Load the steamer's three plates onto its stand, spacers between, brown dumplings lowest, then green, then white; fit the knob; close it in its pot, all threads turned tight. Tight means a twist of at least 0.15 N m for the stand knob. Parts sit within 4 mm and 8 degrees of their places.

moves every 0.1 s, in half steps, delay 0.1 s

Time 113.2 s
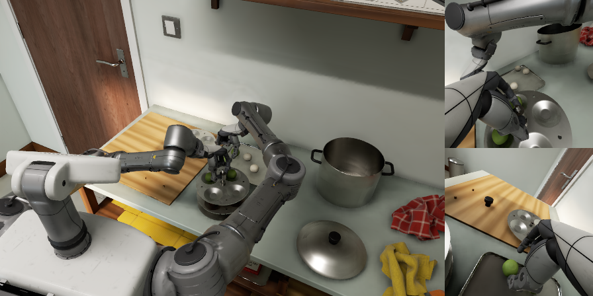C539 R507717513491599488418500557030t513519634i517583636m506547580r489544571e545661421 L503701462526594479437500422007t517465622i519434624m507451567r489454560e392690463

L498512500t500491498
L498504498t500491497
Lt500491497
Lt500491497
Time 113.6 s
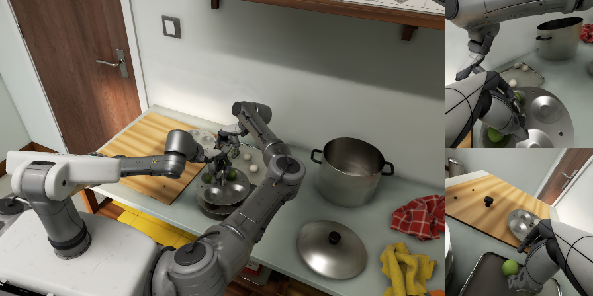C539 R507717513491599488418500557030t513519634i517583636m506547580r489544571e545661421 L503704462526594479437500422007t517465622i519434624m507451567r489454560e392692462

Lt500491497
R498508498t501503500i500495500 Lt500495499i501505498
R496524496t501505500i500494500 Lt500500501i500501500
R496532496i500494499 Lt500501500i500499500
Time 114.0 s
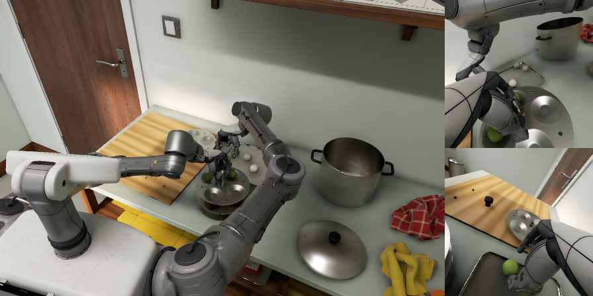C539 R507718513491599488418500557027t514520634i517581636m506547580r489544571e544662421 L503704462526594479437500422007t517466622i519434624m507451567r489454560e392692462

R496524496t501504500i500493499e489510507
R496512498t501504500 L496492500t500501499i500499499
Rt501504500 L492478501
Rt500504500i499497500 L483470513502498500500t499505500i499495500m500500501r500500501
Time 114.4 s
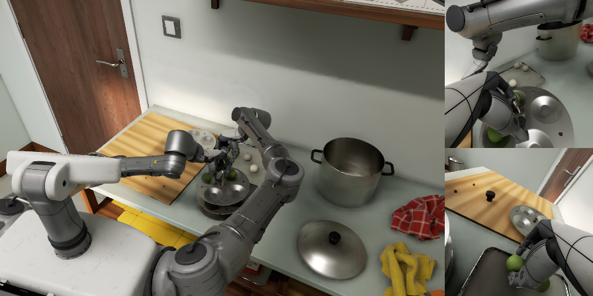C539 R506723513491599488418500557018t514525634i517574635m506547580r489544571e544664421 L503703462526594479437500422010t517467622i519432624m507451567r489454560e392691463

R498498496t500499500i499497500 L467472529t499506500i499493500m500501506r500502505e471480513
Rt500502500i500499500 L457480552500490500500r500501506e461482513
R498496498t500504499i501497499m500500498r500500498 L457488577500480500500m500500506r500501506
R498488498t500505499m500500497r500500497 L460496589500472500500m500500506r500501506
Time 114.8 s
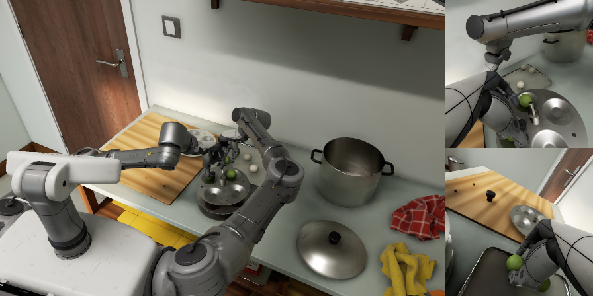C539 R506723513491599488418500557018t514526634i516573635m506547579r489544571e544664421 L498698469527594481440501420018t516473622i518426624m507452572r489455564e387688465

R498478498t500505499i500496499m501500497r500500497 L463498595500468500500m500501506
R495460486500498500500t500504499m500500497r500500497 L463498597500468500500r500501503
R493444467500494500500t500504499r500501497 L465500595500468500500m500501502
R488428449500490500500t500504499m500501498 L465508595502466500500
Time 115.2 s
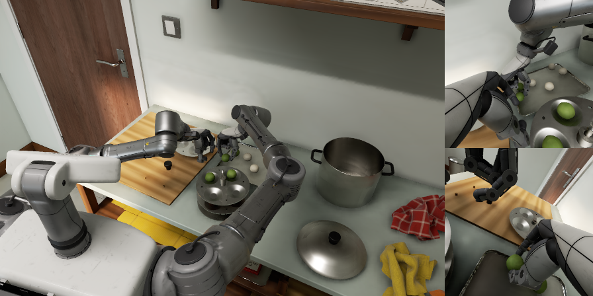C539 R506717511492599487417500556016t515528634i517572635m507547576r489544567e548660419 L489698492531594487462500408018t516473622i518425624m507453579r489456571e381686466

R486422434500488500500t500504500 L468516594502468500500
R484420426500486500500e541458464 L468528592502468500500e498502500
R483418424498486500500e537454465 L468536590502468500500m500500501e502502500
R483420422498486502500e533460463 L468542590502470500500
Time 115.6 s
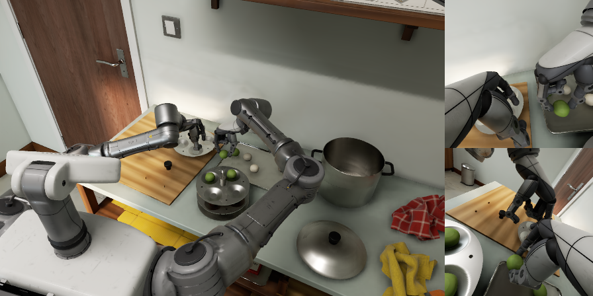C539 R504701498493599488413500548015t515528634i516572635m507548574r489545566e558651410 L482703513533594494484500401018t516473622i518425624m507453580r489457571e380686466

R481424418498484502500e529468466 L468544588502470500500
R480436412498482500500e527470464 L470544584502470500500
R478452404498482500500t499503499i500495499e530480458 L473544578502472500500
R477474398498480502500t499503499e530486456 L476536566502476498500
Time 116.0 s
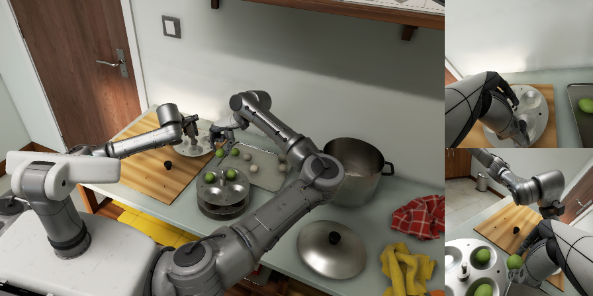C539 R500688482495599487408500540015t515528634i516572635m507548574r489545566e564645402 L476711530533594500503499400018t516473622i518425624m507453580r489457571e382687465

R477500394498480502500t499504499 L482526547502482500500
R479528400496482502500t499504499i501496500 L490516527502490500500
R482556414496484502500t499504499
R484572436498486502500t499504499
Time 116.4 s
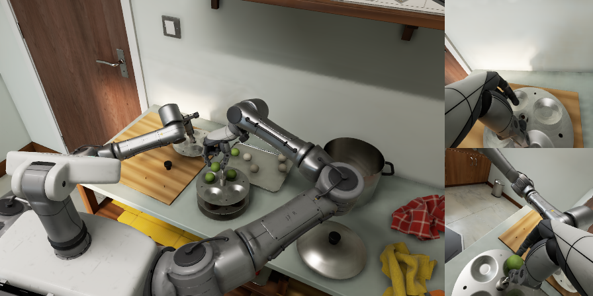C539 R496689459497599486403500525015t515528634i516572635m507548574r489545566e572645389 L472717541533594505517499401018t516473622i518425624m507453580r489457571e386688465

R490570457498490500500t499505499
R494556475t499505499i500495499e505526492
R495538490t499505499e498516500
R496522496t499504499e497508506
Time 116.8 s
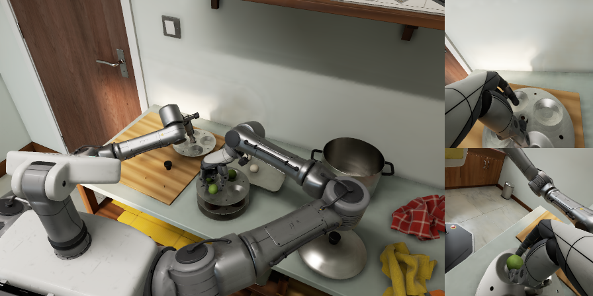C539 R495702451497599485402500520015t515529634i517571636m507548574r489545566e574650387 L473718541533594505517500401018t516473622i518425624m507453580r489457571e386687465

Rt499504499
Rt499504499
Rt499504499
Rt499505499
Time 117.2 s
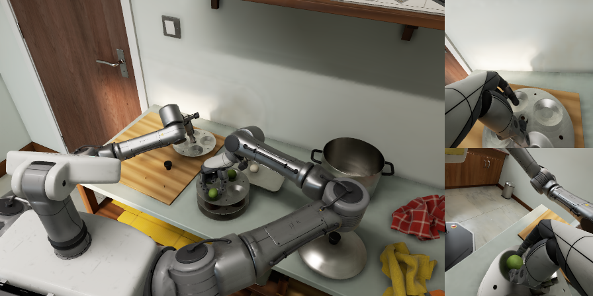C539 R494705451497599485402500520014t515529634i516571635m507548574r489545566e574651387 L473717541533594505517500401018t516473622i518425624m507453581r489457571e386688465

Rt499505499
R496496500t499504499
Rt499504499
R496498502t498504499
Rt498504499
Rt498504499
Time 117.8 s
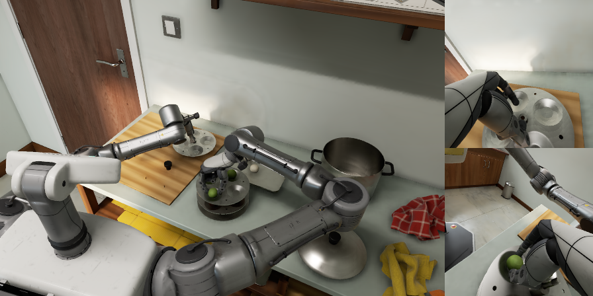C539 R494705451497599485402500520014t515529634i516571635m507548574r489545566e574651388 L473717541533594505517500401018t516473622i518425624m507453581r489457571e386688465

Rt498504499
Rt498504499
Rt499504499
Rt499502500i500498500
Rt500500501i500501500
Rt500499500
hold
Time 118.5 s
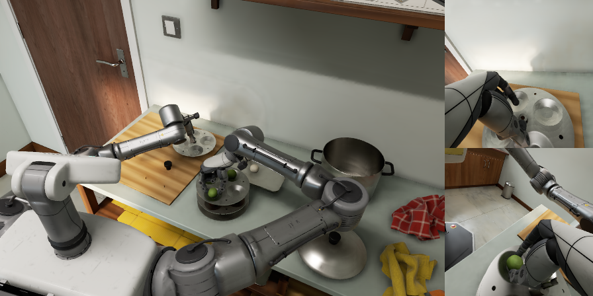C539 R494705451497599485402500520016t515528635i516572636m507548574r489545566e574651388 L473717541533594505517500401018t516473622i518425624m507453581r489457571e386688465

Rt500499499i500501500
Rt500498500i500502500
Rt499495500i500505500
Rt499492500i500509500m500500502r500499503
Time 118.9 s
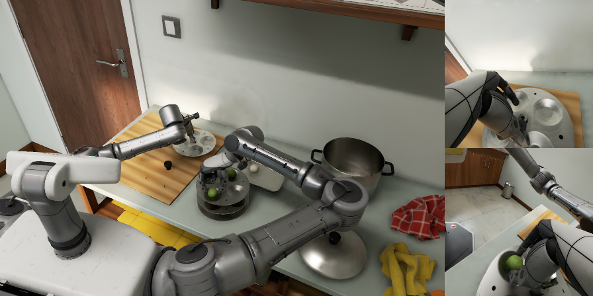C539 R494705451497599485402500520018t515526634i517574636m507548574r489545566e574651388 L473717541533594505517500401018t516473622i518425624m507453581r489457571e386688465

Ri500508500m500499504r500499504
Rm500499505r500499504
Rr500500503
Rm500500502
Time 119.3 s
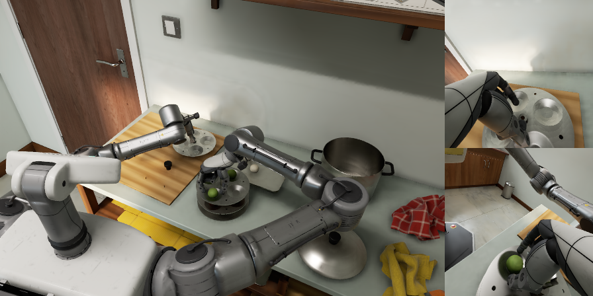C539 R494705451497599485402500520029t513519634i517582636m507547578r489543569e574651388 L473717541533594505517500401018t516473622i518425624m507453581r489457571e386688465

hold
hold
R496490498
R496476498
R498454498
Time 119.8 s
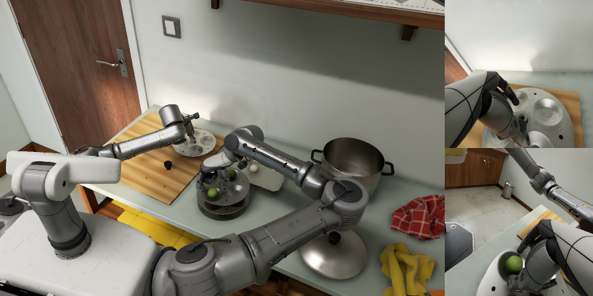C539 R494703451497599485402500520030t513519634i517582636m507547580r489544571e574650388 L473718541533594505517500401018t516473622i518425624m507453581r489457571e386688465

R498432498
R503422510500506500500
R511424537500516500500
R519442562500524500500
